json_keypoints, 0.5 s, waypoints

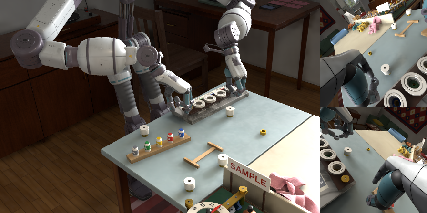R 557 -247 880, 0 0 -100, 94 34 0, 22, tips 22 29 153, 23 87 155, 9 54 93. L 615 34 853, 0 -1 -100, -94 34 0, 6, tips 24 -38 133, 27 -75 135, 9 -55 82. Base. Camera 1503 -1176 1673, -65 57 -51, 68 73 -6
{"right": {"points": [557.1, -246.6, 1000.5, 537.9, -253.7, 880.4, 577.1, -239.5, 880.5], "thumb": [21.6, 28.8, 153.1], "index": [22.7, 87.4, 154.6], "middle": [8.7, 54.4, 92.9]}, "left": {"points": [614.8, 35.2, 973.0, 602.4, 38.8, 852.9, 627.2, 29.8, 853.0], "thumb": [24.2, -38.0, 133.5], "index": [26.5, -74.9, 135.5], "middle": [8.9, -54.8, 81.5]}, "base": [0.0, 0.0, 0.000]}

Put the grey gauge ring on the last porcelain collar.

{"right": {"points": [563.1, -365.8, 998.8, 543.7, -372.8, 878.8, 583.1, -358.6, 878.9], "thumb": [21.5, 28.3, 153.0], "index": [22.6, 87.5, 154.5], "middle": [8.7, 54.4, 92.8]}, "left": {"points": [556.2, -70.3, 983.8, 546.5, -67.6, 863.8, 565.3, -74.5, 863.8], "thumb": [24.1, -41.8, 132.1], "index": [26.7, -71.1, 133.9], "middle": [8.9, -54.9, 81.4]}, "base": [0.0, 0.1, 0.000]}
